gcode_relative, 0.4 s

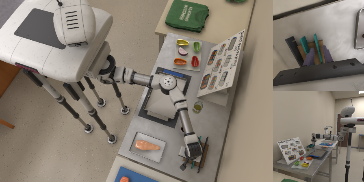R 820 -246 48, -1 0 -100, -100 -1 1, 29. Base. Camera 722 -508 1361, -23 38 -90, 93 37 -8

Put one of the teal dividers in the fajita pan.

G91 G1 X0.0 Y0.1 Z-8.5 A-0.4 B-0.1 C0.0 S0.0
